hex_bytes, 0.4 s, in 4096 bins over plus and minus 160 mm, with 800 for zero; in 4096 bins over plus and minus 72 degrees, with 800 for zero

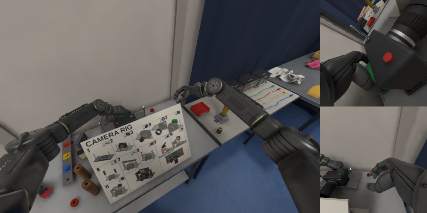R 88 435 500, -66 73 -17, -24 1 97, 20, tips 12 23 105, 20 55 105, 5 56 105, -9 33 56, -19 34 49. L -232 618 530, -4 97 23, -89 7 -46, 64, tips 12 0 104, 19 -77 105, 5 -77 105, -8 -36 47, -19 -35 43. Base. Camera 1466, 0 70 72, 100 0 0

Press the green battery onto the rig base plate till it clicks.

800800800800800800BFF80080080080080080080080080080080080080080080080080080080080080021A7FC9147FF80176E8027FF76B80D800800800800800800800800800
